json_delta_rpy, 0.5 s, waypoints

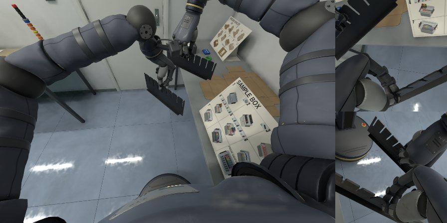R 563 -216 377, 19 -25 -95, -52 79 -31, 0, tips 14 37 125, 22 49 122, 6 50 120, -10 40 66, -22 39 59. L 473 -84 307, -15 22 -96, -52 81 27, 0, tips 14 -35 126, 20 -46 120, 7 -48 119, -10 -40 66, -21 -39 59. Base. Camera 119 -17 619, 58 -14 -81, -24 -97 0

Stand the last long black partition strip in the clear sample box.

{"right": {"position": {"x": 1.8, "y": -0.8, "z": -1.1}, "rotation": {"roll": 0.0, "pitch": 0.3, "yaw": -0.4}, "thumb": {"thumb_x": -0.4, "thumb_y": 15.5, "thumb_z": -5.4}, "index": {"index_x": -1.0, "index_y": -4.2, "index_z": -1.7}, "middle": {"middle_x": -1.0, "middle_y": -3.8, "middle_z": -1.9}, "ring": {"ring_x": -0.4, "ring_y": 0.0, "ring_z": 0.0}, "little": {"little_x": 0.2, "little_y": 0.0, "little_z": 0.4}}, "left": {"position": {"x": 2.1, "y": -1.5, "z": -1.2}, "rotation": {"roll": 0.1, "pitch": 0.3, "yaw": -0.5}, "thumb": {"thumb_x": 1.4, "thumb_y": -13.8, "thumb_z": -4.1}, "index": {"index_x": 0.0, "index_y": 4.9, "index_z": -2.4}, "middle": {"middle_x": -0.8, "middle_y": 2.3, "middle_z": -1.7}, "ring": {"ring_x": 0.0, "ring_y": 0.0, "ring_z": 0.1}, "little": {"little_x": 0.3, "little_y": 0.0, "little_z": 0.3}}, "base": {"forward": -53.6, "left": 2.4, "turn_left": -5.5}}
